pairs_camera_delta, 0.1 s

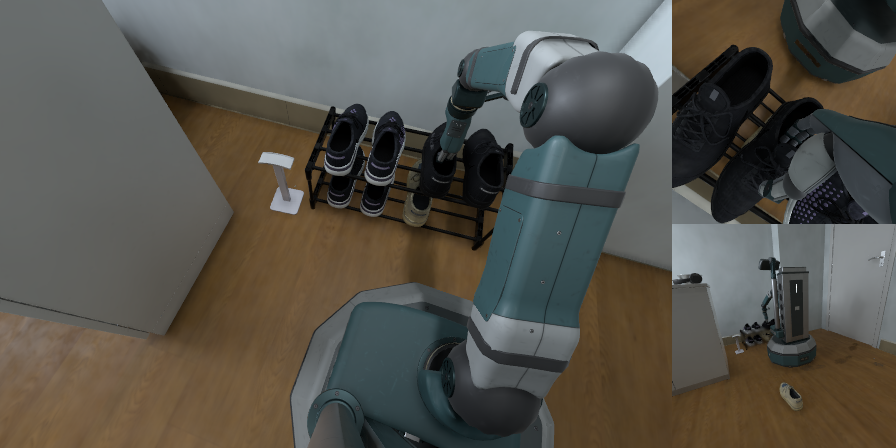R 308 -225 805, 20 -16 97, -26 94 21, 63, tips 15 8 124, 21 86 126, 4 86 126. Base. Head 20 63. Camera 948, 0 -45 -89

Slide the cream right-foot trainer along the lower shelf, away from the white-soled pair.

position x=-1 y=+1 z=-6 rotation rx=+0.0 ry=-0.1 rz=+0.0 grip=-1 thumb thumb_x=+0 thumb_y=+0 thumb_z=+0 index index_x=+0 index_y=-1 index_z=+0 middle middle_x=+0 middle_y=+0 middle_z=+0 | base forward=+0 left=+0 turn_left=+0.0
